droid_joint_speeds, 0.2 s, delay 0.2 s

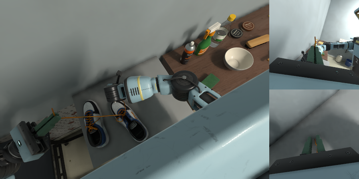R joints 94 6 -89 65 -138 87 101, 637 -82 24, 42 -33 -85, -62 -79 0, 16. L joints 96 61 -67 99 -11 47 -80, 521 170 368, 12 -99 5, -99 -12 1, 3. Torso joints 441. Base. Camera 307 -37 744, 33 -11 -94, -59 -80 -11

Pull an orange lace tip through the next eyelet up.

[-0.03, -0.01, -0.01, -0.04, -0.02, -0.04, 0.00, 0.85, 0.00, 0.00, 0.00, 0.00, 0.00, 0.00, 0.00, 0.94, 0.000, 0.000, 0.000, 0.00]
